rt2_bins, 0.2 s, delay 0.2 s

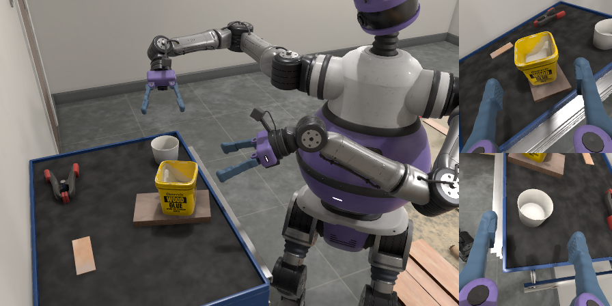R 244 -589 124, 70 40 -60, 50 -87 0, 100. L 479 -283 163, 29 -87 -40, -95 -32 0, 100. Camera 1223 36 729, -77 -32 -56, -38 92 0

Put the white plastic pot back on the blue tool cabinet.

1 128 128 128 128 128 128 0 128 128 128 128 128 128 0
